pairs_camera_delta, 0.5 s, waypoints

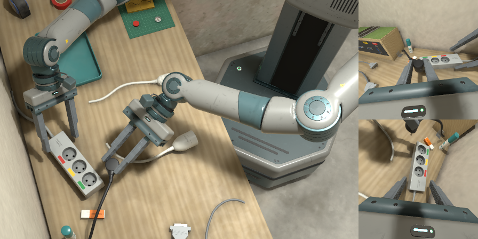R -322 54 1428, 6 85 52, -71 41 -58, 80. L -169 112 1348, -65 74 17, -69 -67 27, 35. Camera 1396, 4 -40 -91

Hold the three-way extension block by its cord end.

R: position x=+0 y=+13 z=+13 rotation rx=+0.0 ry=-0.1 rz=+0.1 | L: position x=-20 y=+18 z=-5 rotation rx=-0.1 ry=-0.1 rz=+0.1 grip=-10
